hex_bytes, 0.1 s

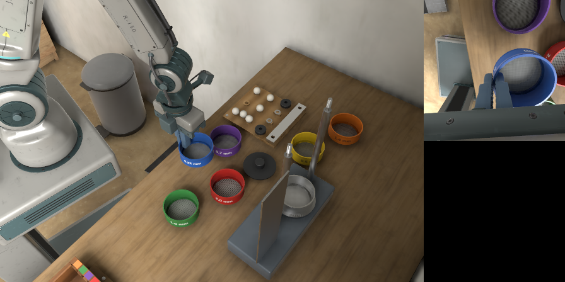R -106 739 572, 0 100 0, 77 0 -64, 4. Base. Camera 822, -4 79 61, 100 5 0

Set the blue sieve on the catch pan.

84C91C7A3800800800FFD800800800
